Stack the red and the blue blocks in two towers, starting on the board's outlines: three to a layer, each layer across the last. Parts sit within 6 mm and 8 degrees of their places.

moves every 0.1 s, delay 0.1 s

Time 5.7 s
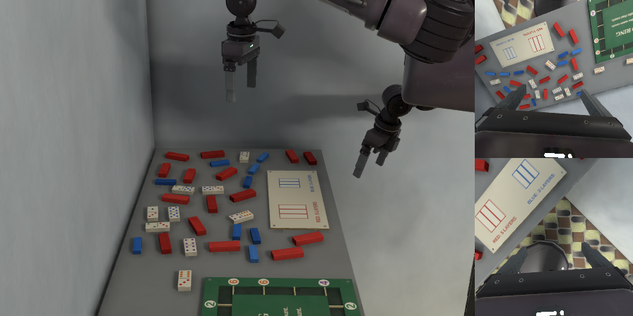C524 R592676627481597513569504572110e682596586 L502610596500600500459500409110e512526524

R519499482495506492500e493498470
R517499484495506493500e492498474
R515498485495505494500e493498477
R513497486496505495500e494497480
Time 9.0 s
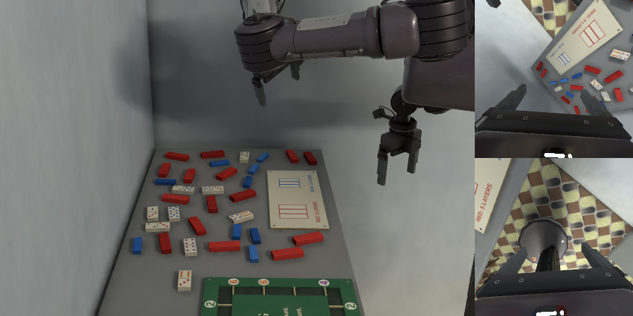C524 R605675614500600500580500560110e677592567 L528620634519585550427546449110e512567526

L498497522516498500500e514544493
L490501516514495501500e517544492
L482506509511492501500e521544490
L475512501509490501500e524544489
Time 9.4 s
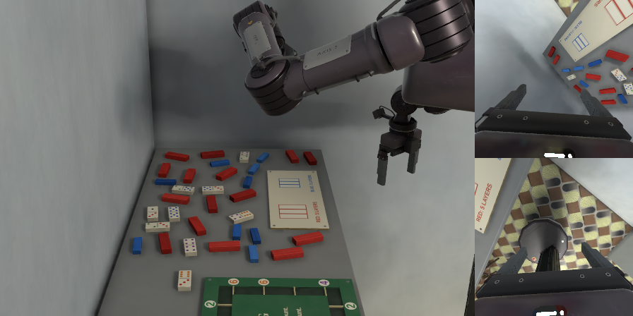C524 R605675614500600500580500560110e677592567 L525620641516574566429555456110e517582524

L470519492506489501500e526541487
L468528483502487501500e529538487
L467535475498486501500e532535486
L468536468496483499500e533533486
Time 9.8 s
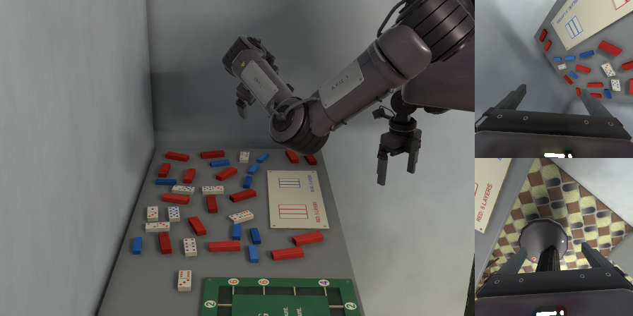C524 R605675614500600500580500560110e677592567 L509633635500570571439556444110e532604516

L470534463496480496500e534530485
L471532458493479498500e536525487
L475531453488479502500e536521489
L482532447484481501500e536518489
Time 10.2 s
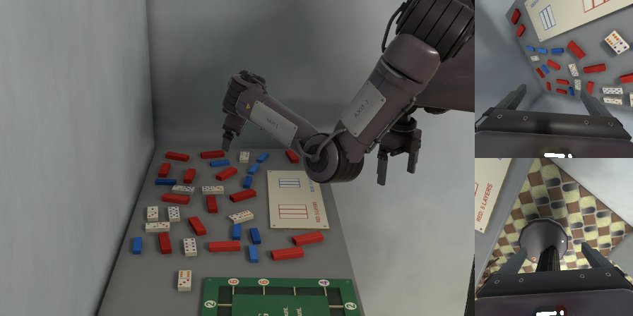C524 R605675614500600500580500560110e676592567 L496648616481579559461549422110e548616510

L491532441483483498500e534515490
L499531438482484495500e533512490
L507529438482486493500e530509491
L514526442484488491500e527506491
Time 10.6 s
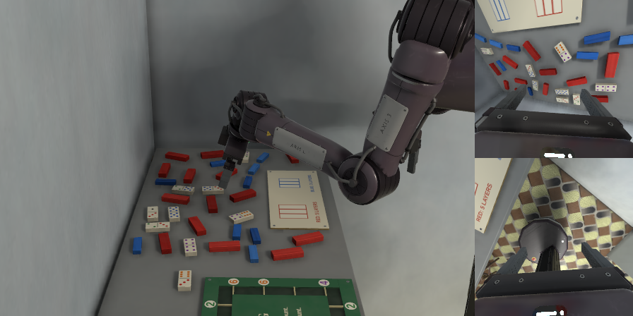C524 R605675614500600500580500560110e676592567 L494663589477593530485527405110e564622505

L519522446486490489500e524505492
L521517452487492489500e521503494
L521513459489494490500
L520510467491495491500
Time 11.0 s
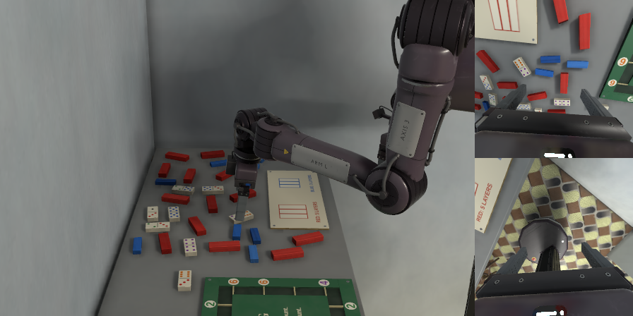C524 R605675614500600500580500560110e676592567 L502672568489599510499510401110e572623502

L517507475493496493500
L513504482496497495500
L508502489498498496500
L504500495
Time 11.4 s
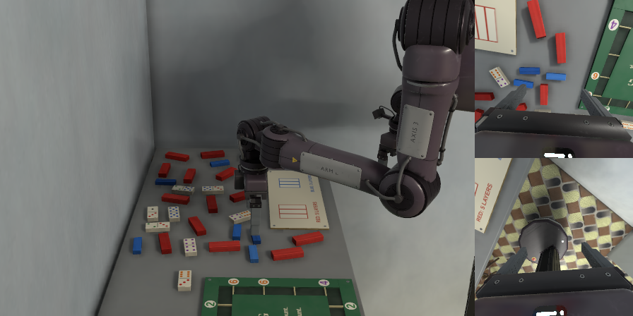C524 R605675614500600500580500560110e676592567 L509675557500600501505501400110e578624501

L501499500499500500500
hold
L500499500
hold
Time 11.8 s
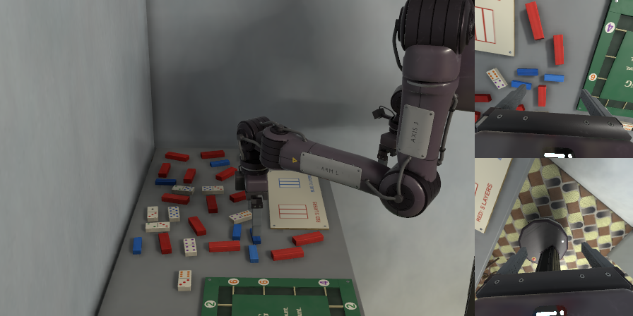C524 R605675614500600500580500560110e676592567 L509675557500600500505500400110e578624501

hold
L501499499
hold
L501499499
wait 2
L500499499500500500460
L500500499500500500460
L500505500501499500460
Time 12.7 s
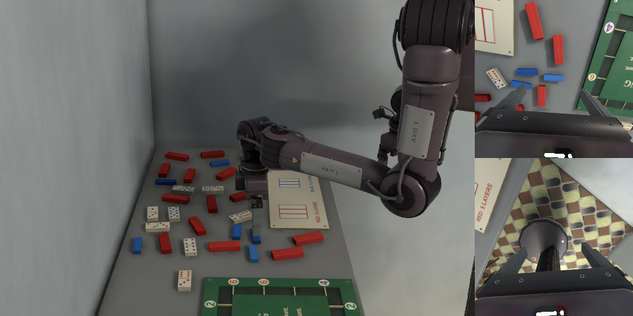C524 R605675614500600500580500560110e676592567 L509675557500600500505500400109e578624501

L500511500501499500460
L501519499500500500473
L501524499
L501527499
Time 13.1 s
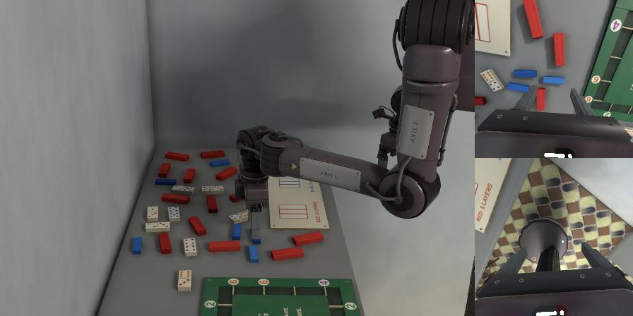C524 R605675614500600500580500560110e676592567 L509683557500600500506500400067e577624499

L501527500
L501523500
L501519499
L501515500
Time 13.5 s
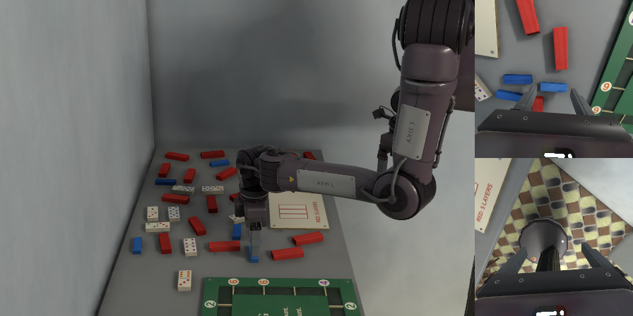C524 R605675614500600500580500560110e676592567 L509694557500600500506500400067e575624498

L500510500500500500491
L500505500
L501502499500500500460
L501500499500500500460
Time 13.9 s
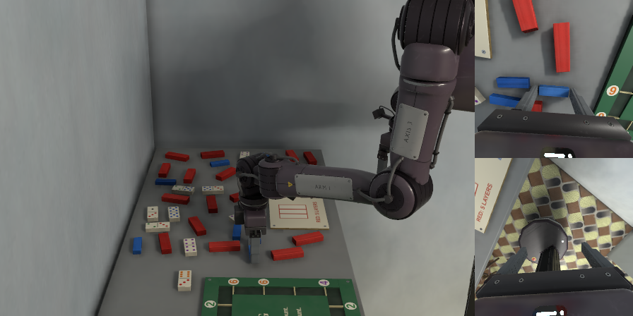C524 R605675614500600500580500560110e676592567 L509697557500600500506500400060e574623498

L501500499500500500490
L501500500500500500490
L501499500500500500490
L501495500
L501490500500501501500
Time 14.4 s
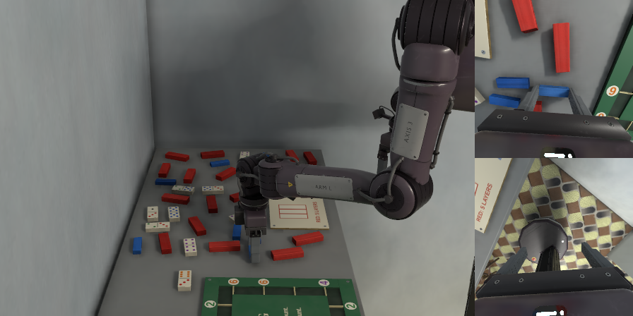C524 R605675614500600500580500560110e676592567 L509697557501600500506500400059e574623498

L504482501500504501500
L508476503500508500500
L517479507500515499500
L525485512500523500500
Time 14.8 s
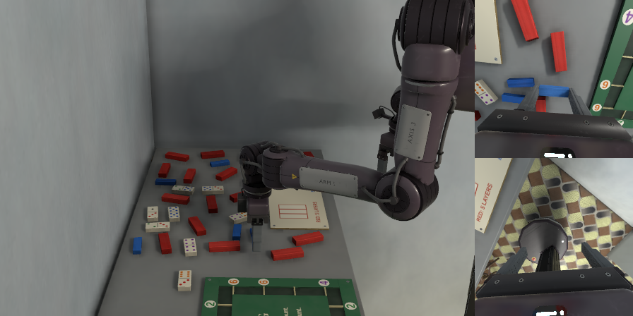C524 R605675614500600500580500560110e676592567 L511688558500600500496500400059e576624497

L530489515500529500500
L533492516500533500500
L535493517500534500500
L535493517500534499500
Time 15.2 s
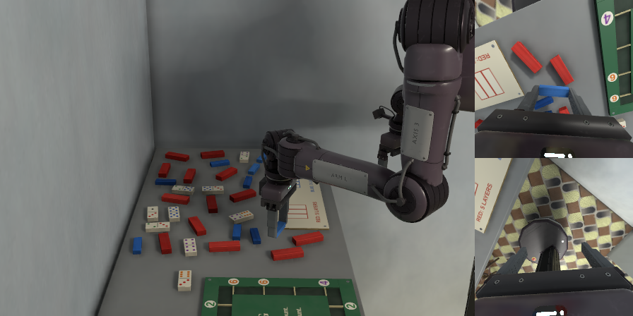C524 R605675614500600500580500560110e676592567 L527684566499600500446499416059e580624495

L535494517500534499500
L535494517500534500500
L535496517500534500500
L533498516500532499500
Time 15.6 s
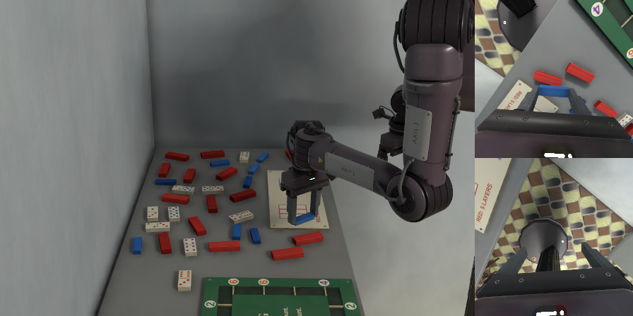C524 R605675614500600500580500560110e676592567 L543681574500600500411499455059e581624496

L529500514500528499500
L524501511501523500500
L515500507501514500500
L507500503500506500500
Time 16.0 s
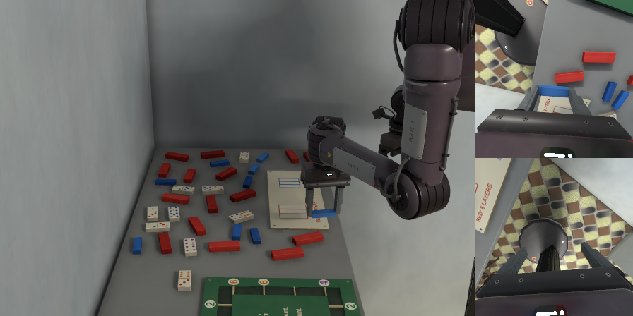C524 R605675614500600500580500560110e676592567 L553682579500600500401500488059e580624497

L502500501500502500500
hold
L500499499
hold
hold
